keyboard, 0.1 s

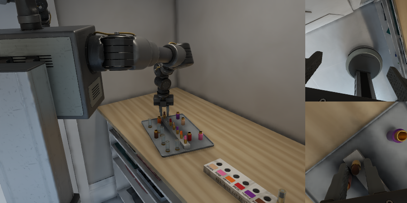R 36 622 1332, 2 99 17, 99 0 -13, 27. L -579 240 1363, 0 100 0, 99 0 -11, 110. Camera 675, -2 38 93, 100 5 0

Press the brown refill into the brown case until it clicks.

-
